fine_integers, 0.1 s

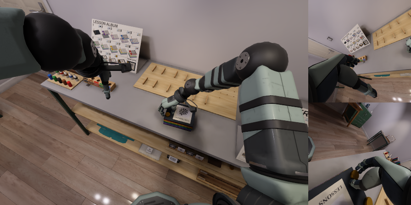R 512 -168 871, -1 0 -100, 19 98 0, 29, tips 13 18 105, 20 60 105, 5 60 105, -9 34 55. L 477 61 1152, 0 0 -100, -100 0 0, 81, tips 13 10 103, 18 -89 104, 3 -89 105, -11 -90 102. Base. Camera 131 -17 1457, 62 -13 -78, -21 -98 0
51189,-16818,87129,-3035,-31169,39,2874,1314,1846,10481,2030,5991,10495,494,5969,10512,-859,3357,5546,47676,6079,115182,22211,-22208,-44,8060,1261,1029,10332,1775,-8900,10427,336,-8949,10526,-1056,-9013,10209,0,0,0

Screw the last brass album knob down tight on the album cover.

51030,-16812,87200,-2972,-31157,-4,2891,1300,1860,10481,2030,5998,10493,489,5896,10506,-858,3357,5505,47560,6100,115231,22208,-22208,-39,8060,1260,1028,10332,1776,-8900,10427,336,-8949,10526,-1057,-9013,10209,17,10,3
